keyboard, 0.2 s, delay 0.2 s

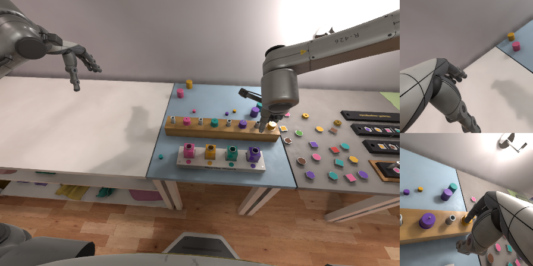R 240 424 395, 0 100 -1, 64 0 77, 27, tips 14 20 134, 16 79 136, 7 47 80, -11 43 71. L -396 304 508, 0 100 0, -7 0 -100, 104, tips 9 10 133, 25 -112 135, 6 -113 135, -11 -113 131. Base. Camera 539, 0 77 64, 100 0 0

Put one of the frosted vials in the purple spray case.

R> a2 f2 w11 q3 x3 thumb 1 3 0 index 0 4 1 middle 0 1 1 ring 0 0 1
